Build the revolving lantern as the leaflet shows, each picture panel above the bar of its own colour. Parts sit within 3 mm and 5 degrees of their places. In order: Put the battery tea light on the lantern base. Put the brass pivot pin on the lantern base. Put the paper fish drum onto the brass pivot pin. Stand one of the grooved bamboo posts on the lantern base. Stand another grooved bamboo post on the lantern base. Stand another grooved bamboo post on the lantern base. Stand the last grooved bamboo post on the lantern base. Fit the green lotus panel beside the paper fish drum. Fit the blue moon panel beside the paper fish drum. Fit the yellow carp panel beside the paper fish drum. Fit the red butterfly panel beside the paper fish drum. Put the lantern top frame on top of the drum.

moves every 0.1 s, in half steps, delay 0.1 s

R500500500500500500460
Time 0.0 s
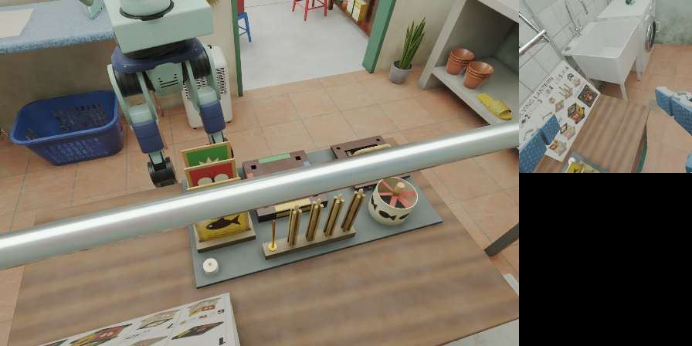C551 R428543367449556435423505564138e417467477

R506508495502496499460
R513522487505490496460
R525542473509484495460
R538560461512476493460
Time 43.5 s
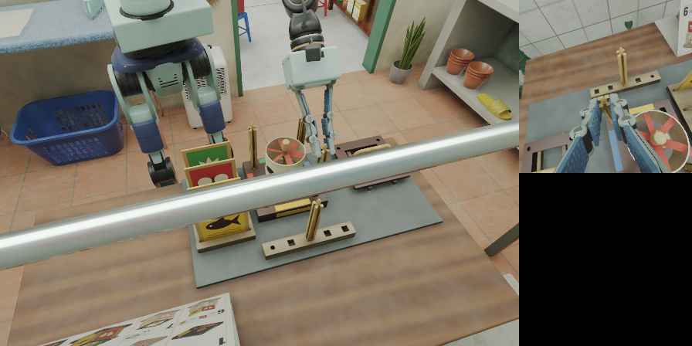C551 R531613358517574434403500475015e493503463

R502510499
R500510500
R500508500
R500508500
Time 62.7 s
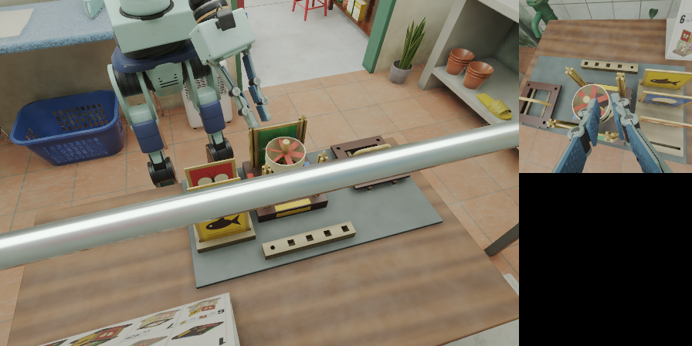C551 R498601367538580453420503440020e458477454

R487502480498538501500
R488502479500538500500
R487502477499538498500
R487504480497538500500
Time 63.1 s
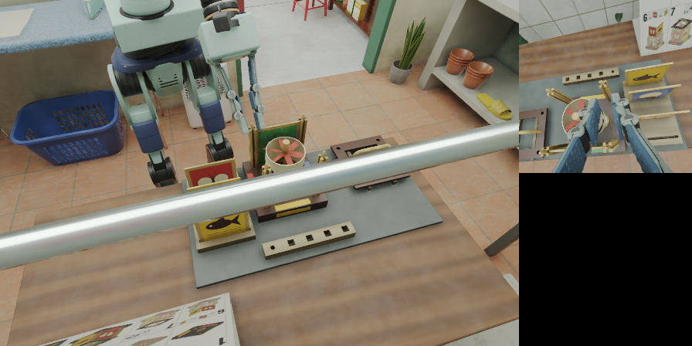C551 R495601362523579444406503466020e463479457

R490504480497538500500
R487506480498540501500
R487506480500538500500
R487506480499538498500
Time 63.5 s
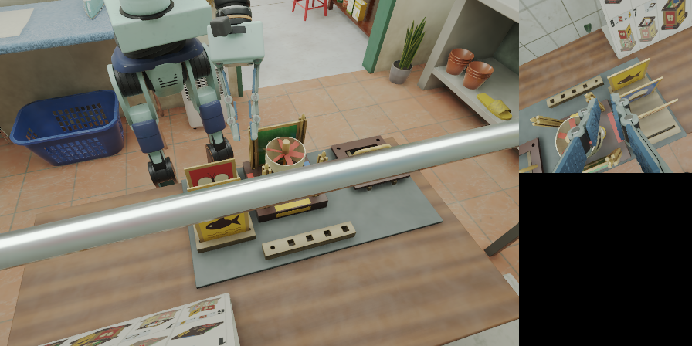C551 R492602358505579439400503494020e470483459

R486508483497538500500
R489510483498538501500
R489510483500538500500
R485512481500538500500
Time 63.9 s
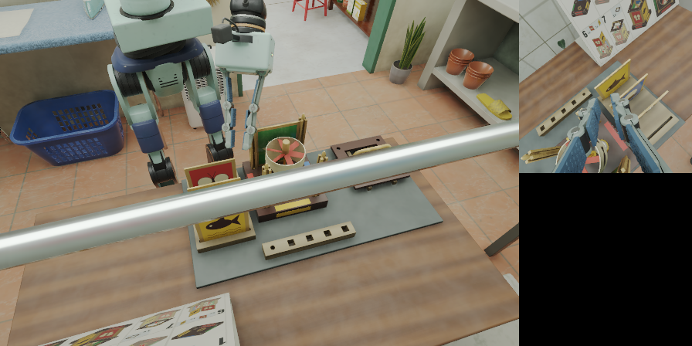C551 R489604353485578440404503527020e478489456

R485512484498538501500
R487512487497536500500
R487514487497536500500
R487516487498538501500
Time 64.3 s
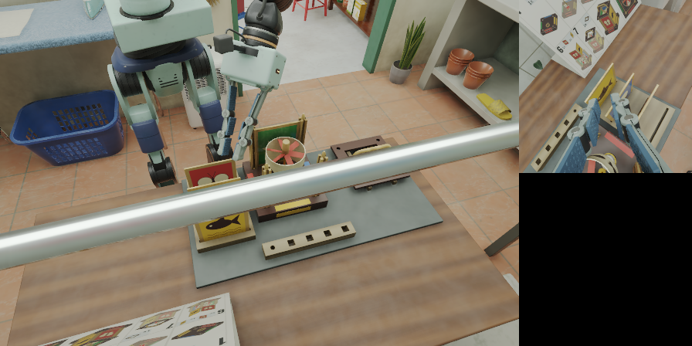C551 R486607351471578444414504550020e482494452

R487516487500538500500
R489518489500538500500
R488518491498538501500
R490520490498538501500
